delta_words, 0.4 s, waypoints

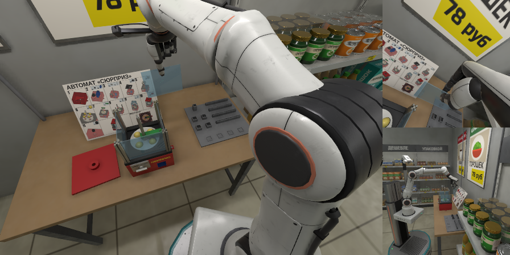R -121 352 597, 3 100 6, -24 -5 97, 0, tips 21 56 176, 23 74 178, 9 63 89, -15 60 80, -31 59 72. Base. Camera 722, 0 77 64, 100 0 0

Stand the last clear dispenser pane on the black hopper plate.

R left 120 up 11 near 80 tipaway 1t502515495i503485494m500499501r500500500l501500500 B500500500
